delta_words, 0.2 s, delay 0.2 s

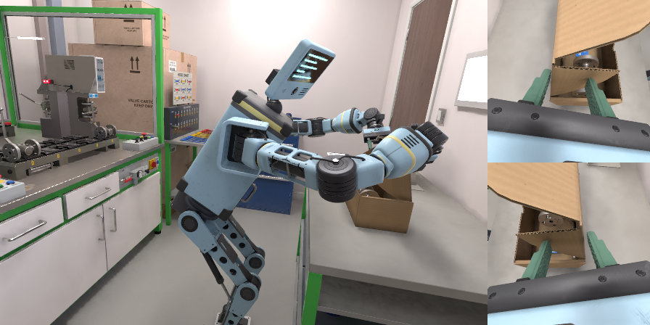R 567 251 951, 20 65 73, 97 -23 -5, 57. L 617 254 1240, -8 65 -75, -93 23 29, 55. Base. Camera 485, 2 26 96, 100 -6 0

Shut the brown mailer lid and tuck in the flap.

R left 27 down 13 away 7 tipnear 3 ccw 5 tipright 11 close 1 L left 29 down 13 away 3 tipnear 1 cw 5 tipright 12 close 1 B500500500
